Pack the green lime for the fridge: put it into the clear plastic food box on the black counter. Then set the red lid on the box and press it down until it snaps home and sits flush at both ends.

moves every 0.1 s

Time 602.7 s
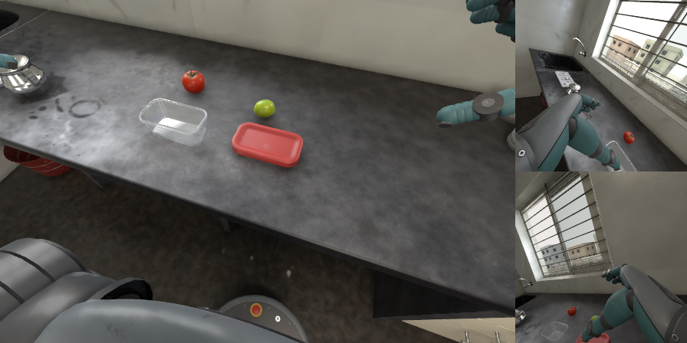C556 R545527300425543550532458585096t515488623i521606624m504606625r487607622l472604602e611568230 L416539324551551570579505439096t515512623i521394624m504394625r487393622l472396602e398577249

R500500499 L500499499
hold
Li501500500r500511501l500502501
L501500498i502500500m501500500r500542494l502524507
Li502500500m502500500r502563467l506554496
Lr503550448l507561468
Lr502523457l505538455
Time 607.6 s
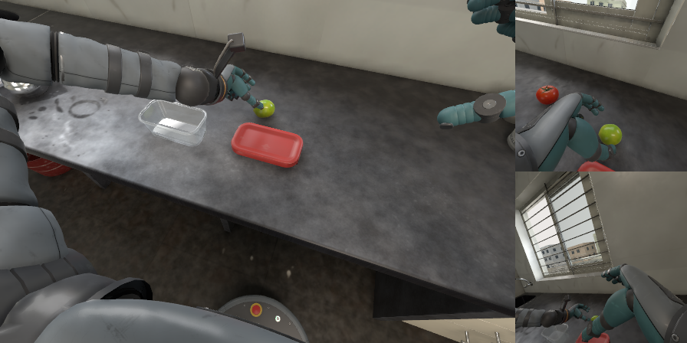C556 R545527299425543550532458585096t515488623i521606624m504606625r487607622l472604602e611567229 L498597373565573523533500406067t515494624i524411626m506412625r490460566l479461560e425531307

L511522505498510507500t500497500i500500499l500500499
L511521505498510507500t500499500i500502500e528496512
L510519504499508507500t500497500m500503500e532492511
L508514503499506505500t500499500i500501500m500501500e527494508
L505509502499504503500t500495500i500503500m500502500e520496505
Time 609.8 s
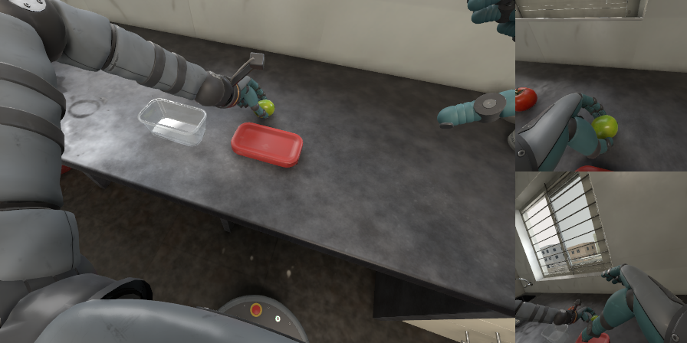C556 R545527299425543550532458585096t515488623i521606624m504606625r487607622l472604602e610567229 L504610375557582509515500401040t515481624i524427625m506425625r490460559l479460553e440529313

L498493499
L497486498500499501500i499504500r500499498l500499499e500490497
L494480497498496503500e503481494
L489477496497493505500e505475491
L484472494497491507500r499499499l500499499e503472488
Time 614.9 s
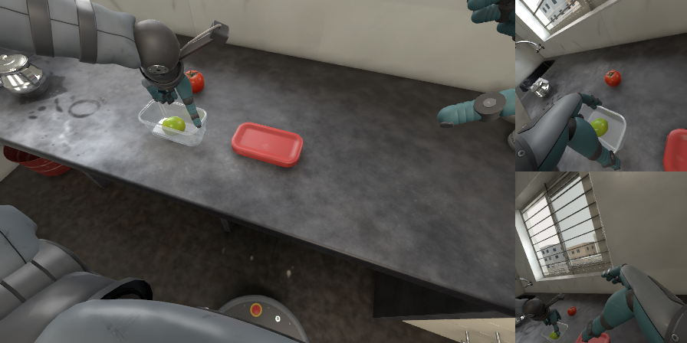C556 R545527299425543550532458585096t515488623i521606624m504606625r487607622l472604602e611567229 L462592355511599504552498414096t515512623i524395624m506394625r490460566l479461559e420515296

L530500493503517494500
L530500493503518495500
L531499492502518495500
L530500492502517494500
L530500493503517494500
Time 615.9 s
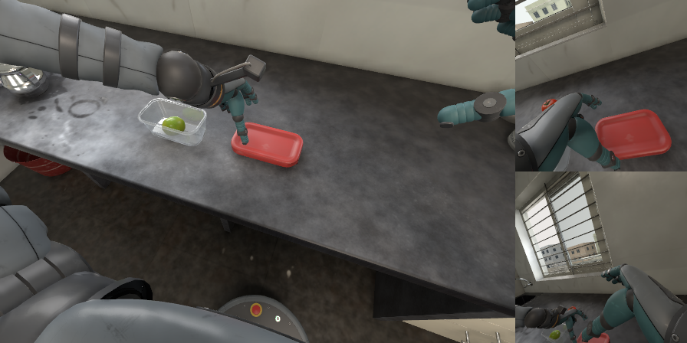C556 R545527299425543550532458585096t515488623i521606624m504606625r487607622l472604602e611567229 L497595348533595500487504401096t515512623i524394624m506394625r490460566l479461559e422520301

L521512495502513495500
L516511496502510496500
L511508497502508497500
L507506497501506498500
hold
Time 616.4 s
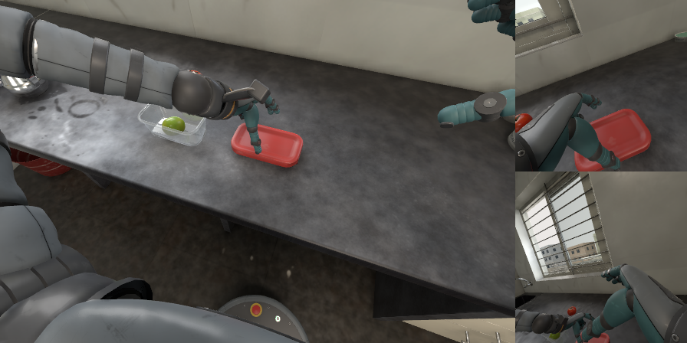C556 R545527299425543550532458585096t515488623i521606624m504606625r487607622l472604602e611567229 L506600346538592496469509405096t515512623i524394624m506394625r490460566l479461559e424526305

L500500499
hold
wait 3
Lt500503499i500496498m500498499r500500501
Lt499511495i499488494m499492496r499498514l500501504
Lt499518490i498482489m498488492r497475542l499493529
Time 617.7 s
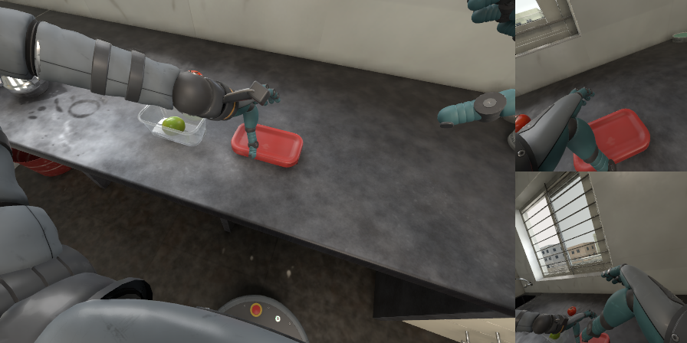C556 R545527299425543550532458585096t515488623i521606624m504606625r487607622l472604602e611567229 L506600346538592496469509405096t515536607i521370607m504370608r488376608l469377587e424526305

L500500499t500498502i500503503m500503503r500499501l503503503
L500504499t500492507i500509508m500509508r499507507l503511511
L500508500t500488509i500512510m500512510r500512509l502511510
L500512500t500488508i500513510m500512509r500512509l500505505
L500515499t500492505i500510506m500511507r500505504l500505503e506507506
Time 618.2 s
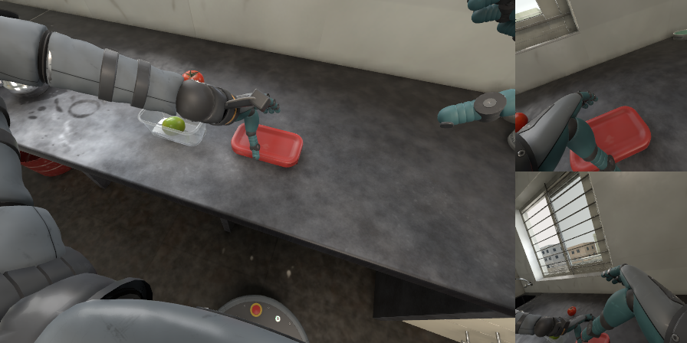C556 R545527299425543550532458585096t515488623i521606624m504606625r487607622l472604602e610567229 L506604347538592496469509405096t515525615i521382617m504382618r488383616l472388597e424529306

L500515499t500495503i500508504m500505503r500505503e508504506
L500514499t500496502m500504502e508505506
L500511499t500496502e506506505
L500508499t500499500i500503502m500504502
Lt500505497i500500501m500501500
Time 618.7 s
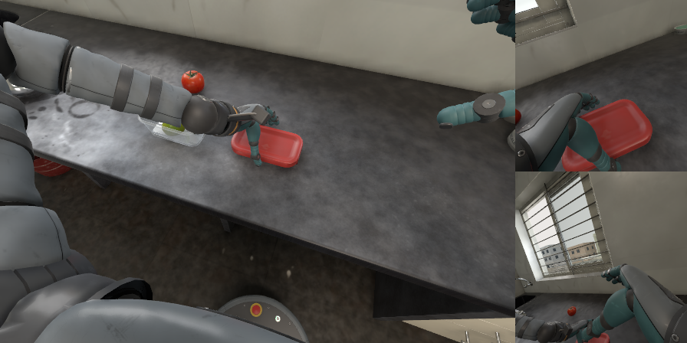C556 R545527299425543550532458585096t515488623i521606624m504606625r487607622l472604602e610567229 L506611347538592496468509405096t515518619i521390622m504390623r488388619l472395601e427532309

Lt500499501i500499500m500499500
L499499499t500490504i500503501m500501501
Lt501500500i500504502m500501501r500502501l500503502
Lt500498501i500509503m500507502r500508503l500507504
Lt500495503i500511503m500512502r500512503l500510505
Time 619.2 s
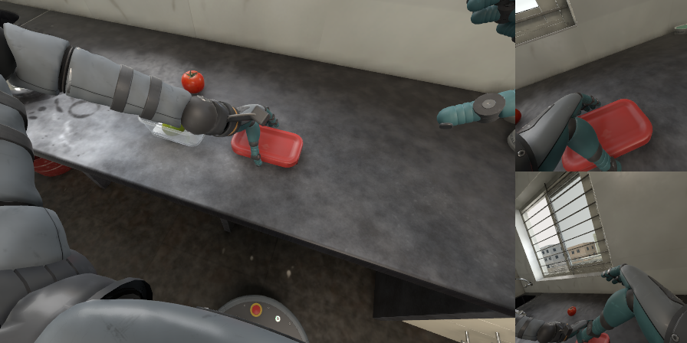C556 R545527299425543550532458585096t515488623i521606624m504606625r487607622l472604602e610567229 L506611347538592496469509405096t515517621i521397625m504394624r488393621l472399604e427532309

Lt500490504i500510501r500511502l500508504
Lt500493502m500510500r500510500l500498499
Lt500502499i500499500m500505500r500504500
Lt499498501i500503501m500499500r500505500l500501500
Lt500487503i500508501m500501500r500501500l500501500
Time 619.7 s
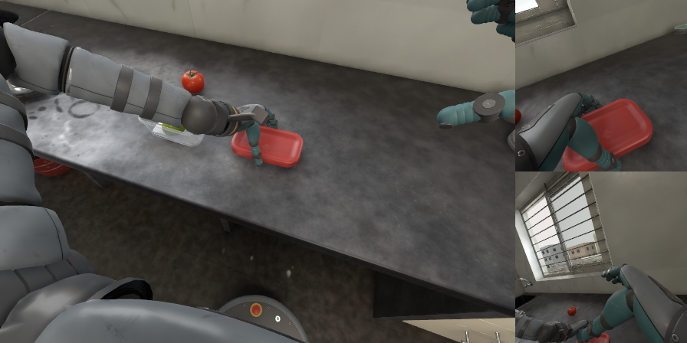C556 R545527299425543550532458585096t515488623i521606624m504606625r487607622l472604602e610567229 L506611347538592496468509406096t515516622i521402625m504403625r488404622l473402606e427532309

Lt500475505i500514501m500504500r500502500l500502501
Lt500469505i500515501m500507500r500503500l499502501
Lt499472504r500504500
Lm500507500
Lr500505501
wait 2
L499494499t498473504r500503500l500502501
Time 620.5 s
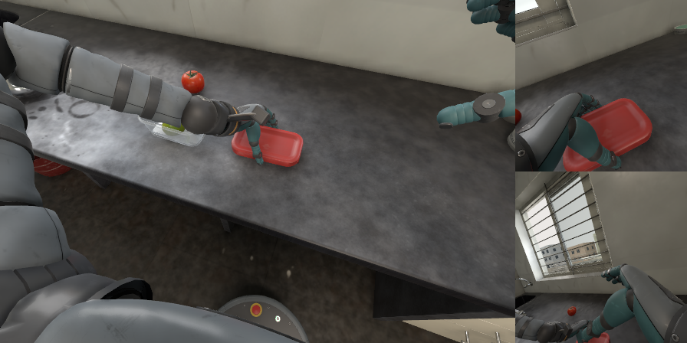C556 R545527299425543550532458585096t515488623i521606624m504606625r487607622l472604602e610567229 L506611347538592496468509406093t517512623i521403625m504403625r487405622l472403606e427532309

L497487500
L493479501
L488473503500501500500
L482468505
L477466507500502500500
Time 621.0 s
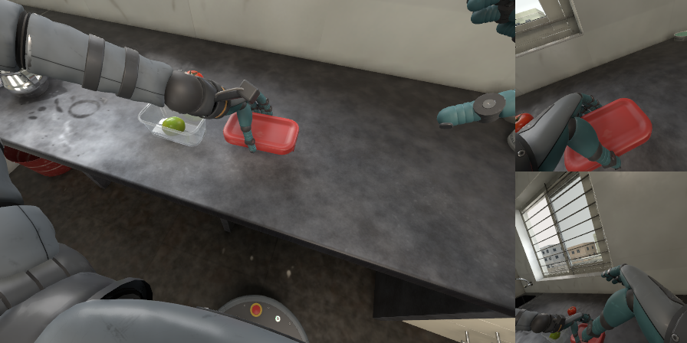C556 R545527299425543550532458585096t515488623i521606624m504606625r487607622l472604602e610567229 L501599348538592496468509406093t516511623i521403625m504403625r487404622l473403606e424520302

L468471510
L460478514500501500500t497474504i500516502r501505500l500501500
L455486516500501500500
L454494516e506487492
L456500514500502501500e497500498
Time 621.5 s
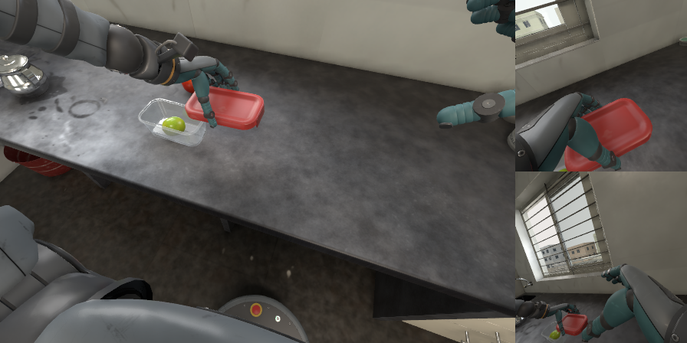C556 R545527299425543550532458585096t515488623i521606624m504606625r487607622l472604602e610567229 L482589355539592495466509407093t516512623i521404626m504404625r488405621l473404607e426505292

L459502513l499501501
L465502511500501500500
L472502508l499500500
L480502505l500499499
L488501503t499473504l500498499
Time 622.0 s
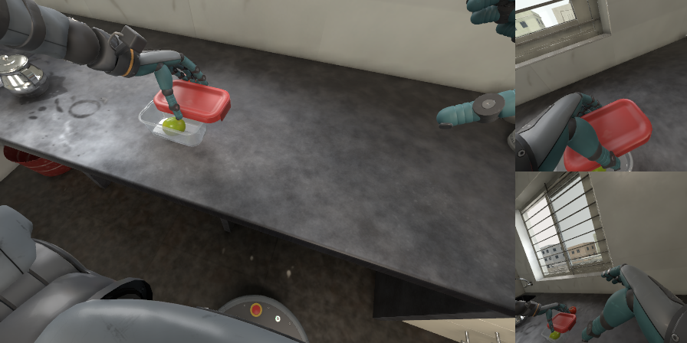C556 R545527299425543550532458585096t515488623i521606624m504606625r487607622l472604602e611567229 L463590362538592494464509407093t515512623i521404626m504404625r488404621l472403606e423507292

L494500501l500496498
Ll499495497
Ll499495497
hold
Lt500474504l500496498
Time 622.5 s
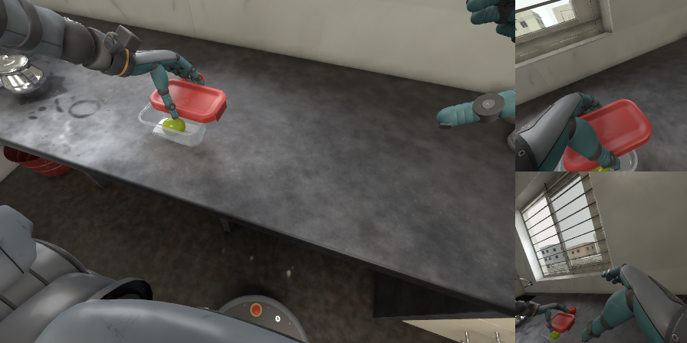C556 R545527299425543550532458585096t515488623i521606624m504606625r487607622l472604602e611567229 L460590362538592494464509407093t515512623i521403626m504403625r488404621l472395602e423508293

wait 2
Ll500501501
L498500498
L490500496504500499500
L480500492507500498500t501474504l500502501
L476501490508499498500
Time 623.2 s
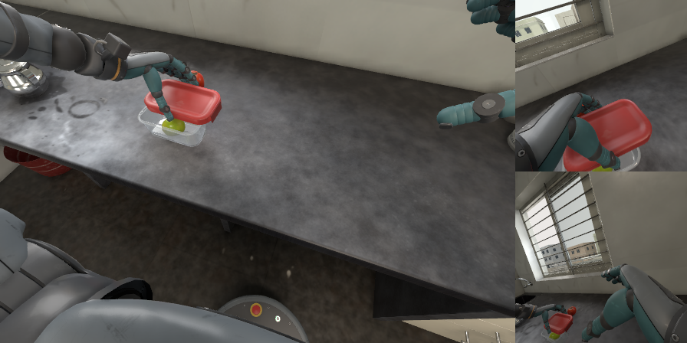C556 R545527299425543550532458585096t515488623i521606624m504606625r487607622l472604602e610567229 L456590361539592499464515408093t515512623i521403626m504403625r488404621l472396603e417510289

L478502491507499498500l500502501
L483504493506499498500l500502501
L490505495505500499500t499474504l500502501
L496507497503500500500l499502501
L499509498r500506501l499502501
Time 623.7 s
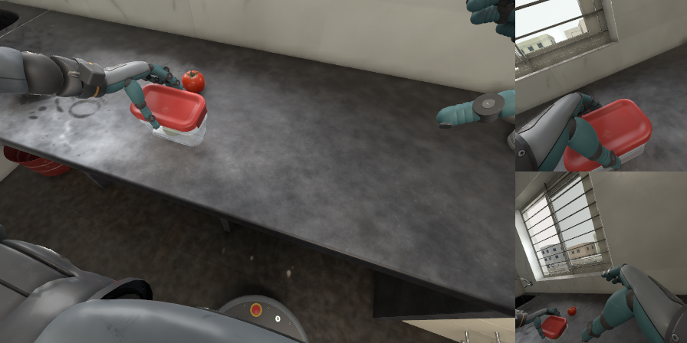C556 R545527299425543550532458585096t515488623i521606624m504606625r487607622l472604602e611567229 L448593359542590509466525410093t516512623i521403626m504403625r488404621l473402606e407517282

L500509498
L500507499
L502505501
L503502502r501504500l500501501
L502501502498500501500
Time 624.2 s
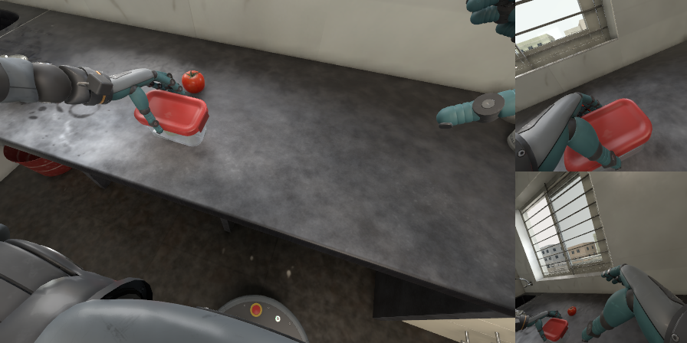C556 R545527299425543550532458585096t515488623i521606624m504606625r487607622l472604602e611567229 L449597359542590509466525409093t516512623i521403626m504404625r488405622l472403606e406521283

L501502502495500502500
L501503502493500502500t498474504r500505501l500498499
L502504502492500502500
L501504501493500502500
L501503500494500502500
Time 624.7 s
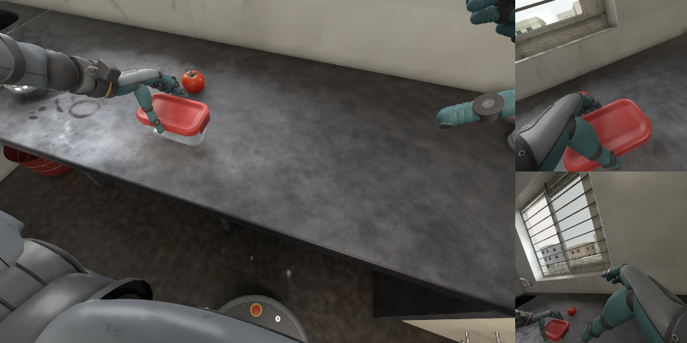C556 R545527299425543550532458585096t515488623i521606624m504606625r487607622l472604602e611567229 L449599361539592498465513407093t515512623i521403626m504403625r488404622l473402605e414516290

L500503500r501504500l500499500
L500502500499500500500
L500501499
Li499516501l500502501
hold
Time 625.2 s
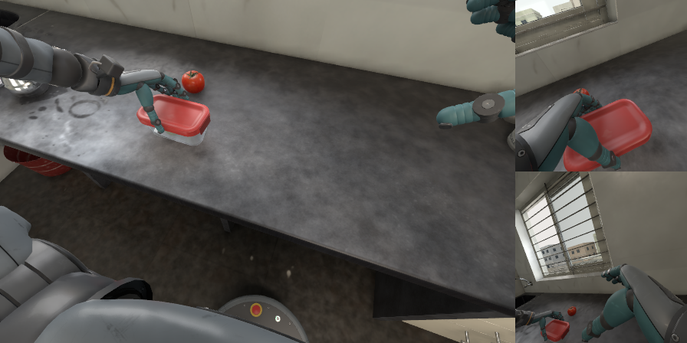C556 R545527299425543550532458585096t515488623i521606624m504606625r487607622l472604602e611567229 L449600361538592494465508407093t515512623i520403625m504403625r488404622l473402606e416515293

hold
L500504498
L500507498
L500509498
L500512499
L499515498
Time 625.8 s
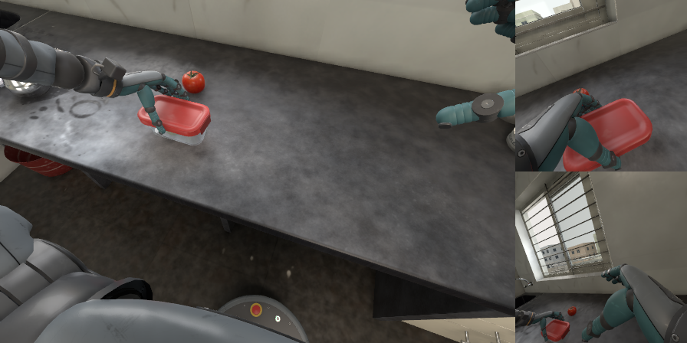C556 R545527300425543550532458585096t515488623i521606624m504606625r487607622l472604602e611568230 L449601362537593495464509407094t516513623i520404625m504404625r488405621l473402606e416517294

L499516498t499472504i500514501r499504500
hold
L499514498
hold
hold
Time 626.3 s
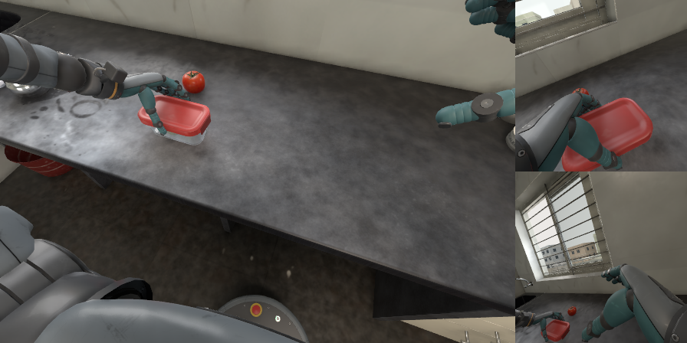C556 R545527300425543550533458585096t515488623i521606624m504606625r487607622l472604602e610568230 L449602362538593496464510407093t518512623i521404625m504404625r488405621l473402605e415518295

L499509498498499500500t499486503i500507501m500503500r500502500l499501500
L499505498t499500500i500500501m500501500r501500500l500501500
L500502498t500501499i500499500m500499500r500499500l500499500
L500499497t500501499i500498500m500498500r500498500l499498499
L500498497t500501499i500498500m500497500r499497500l499497499
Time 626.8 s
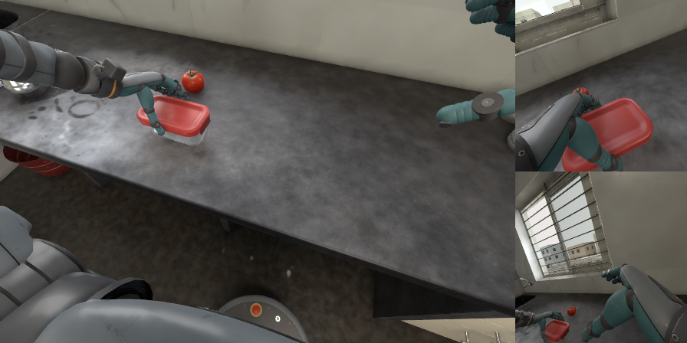C556 R545527300425543550532459585096t515488623i521606624m504606625r487607622l472604602e611567229 L449601361537593494465508407096t518515621i521401625m504403625r488403621l473401605e416516293

L500497498t500502499i500497500m500497500r500497500l499497499
L500492498500500500500t499507497i500489497m500488499r500488499l500491495
L500486498t498513493i500483492m500481494r500480493l499487491
L498480498t496513492i500484491m500483493r500482493
L495475498500500499500t497507495m500490494r500489494l499492494
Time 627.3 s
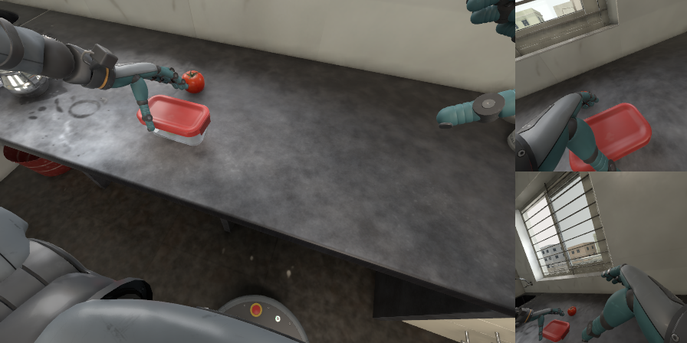C556 R545527299425543550532458585096t515488623i521606624m504606625r487607622l472604602e611567229 L448596361537593494465508407096t516528615i521385619m504385620r488384616l472388597e417512291

L490475499498501495500t499501498
L485477499496501490500t500497501
L481480498495501486500t501496503l500499499
L478482498494501485500t500497502
L478485498494502485500
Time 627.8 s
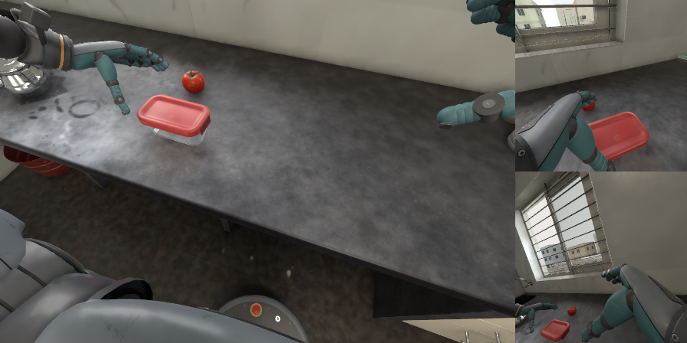C556 R545527299425543550532458585096t515488623i521606624m504606625r487607622l472604602e611567229 L439582360557581486465508407096t515526615i521381616m504381617r488380613l472384594e415513290

L480486498495502486500
L484487498495501489500
L487489498496501491500
L491492498497501493500
L494495498498500495500
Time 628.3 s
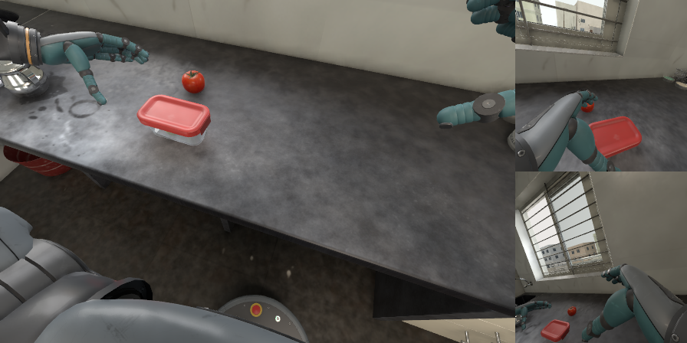C556 R545527299425543550532458585096t515488623i521606624m504606625r487607622l472604602e611567229 L432576360570568479465508407096t515525615i521381616m504381617r488380613l472384594e412522292

L497496498
hold
L501499498
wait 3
L502499498
hold
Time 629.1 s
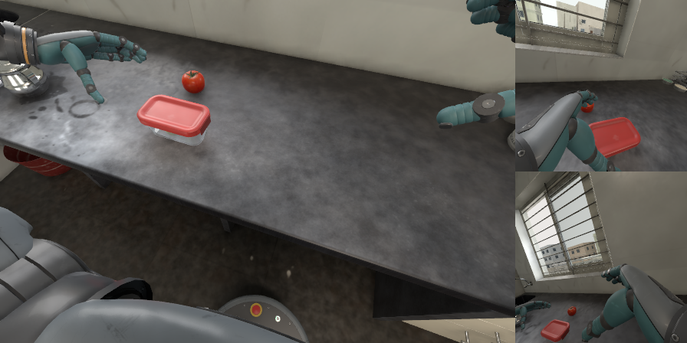C556 R545527299425543550532458585096t515488623i521606624m504606625r487607622l472604602e611567229 L431576359571567479465508407096t515525615i521381616m504381617r488380613l472384594e411523292

hold
L501500498
hold
hold
hold
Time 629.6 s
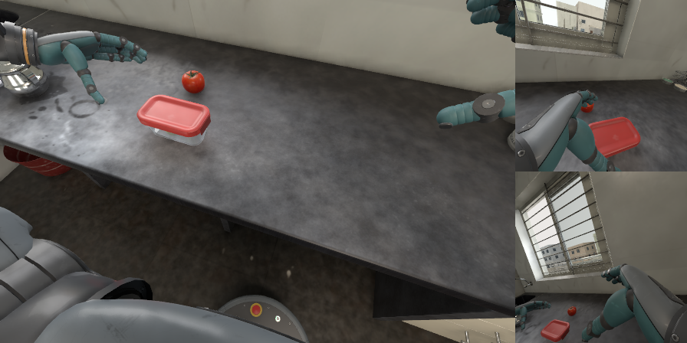C556 R545527299425543550532458585096t515488623i521606624m504606625r487607622l472604602e611567229 L431576359571567479465508407096t515525615i521381616m504381617r488380613l472384594e411523292

hold
hold
hold
hold
hold
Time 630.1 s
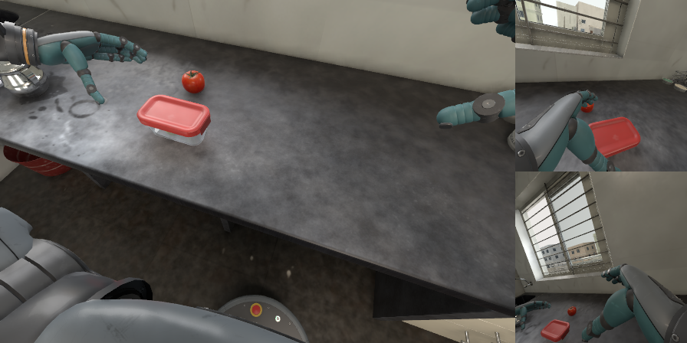C556 R545527299425543550532458585096t515488623i521606624m504606625r487607622l472604602e611567229 L431576359571567479465508407096t515525615i521381616m504381617r488380613l472384594e411523292

done
